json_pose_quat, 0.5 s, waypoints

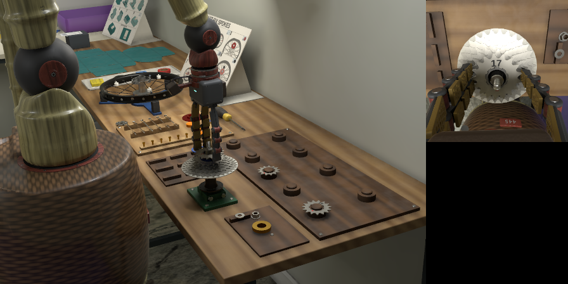R 381 50 938, 0 0 -100, 11 -99 0, 71. Camera -1 -1190 1487, 28 88 -38, 94 -32 -6
{"arm": {"position": [0.381, 0.050, 0.938], "rotation": [0.000, -0.999, -0.053, 0.002], "gripper": 0.071}}

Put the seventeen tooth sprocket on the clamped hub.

{"arm": {"position": [0.382, 0.050, 0.929], "rotation": [0.001, -0.999, -0.054, 0.002], "gripper": 0.087}}
